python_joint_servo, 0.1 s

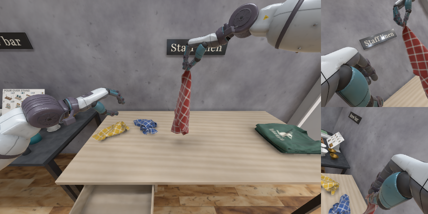R joints 153 50 -114 95 -55 37 169, 786 -137 1394, 25 29 -92, 63 68 38, 0, tips 21 50 154, 30 64 155, 4 61 153. L joints 55 67 -21 128 61 -35 27, 675 213 1218, 51 -45 -74, -66 34 -67, 41, tips 21 -27 153, 30 -89 154, 6 -88 154. Torso joints 483. Base. Head 0 29. Camera 204 0 1474, 88 0 -48, 0 -100 0
right.servo_j([2.669, 0.870, -1.994, 1.657, -0.953, 0.649, 2.958])
right.gripper.move(0.000)
right.move_thumb(0.021, 0.050, 0.154)
right.move_index(0.030, 0.064, 0.155)
right.move_middle(0.004, 0.061, 0.153)
left.servo_j([0.957, 1.167, -0.366, 2.241, 1.058, -0.615, 0.479])
left.gripper.move(0.041)
left.move_thumb(0.021, -0.027, 0.153)
left.move_index(0.030, -0.089, 0.154)
left.move_middle(0.006, -0.088, 0.154)
torso.move(0.483)
base.move(0.000, 0.000, 0.000)
head.move(-0.001, 0.500)

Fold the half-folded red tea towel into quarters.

right.servo_j([2.688, 0.857, -2.009, 1.656, -0.973, 0.646, 2.992])
right.move_thumb(0.026, 0.090, 0.133)
right.move_index(0.028, 0.037, 0.141)
right.move_middle(0.007, 0.050, 0.147)
left.servo_j([0.953, 1.166, -0.368, 2.208, 1.130, -0.636, 0.519])
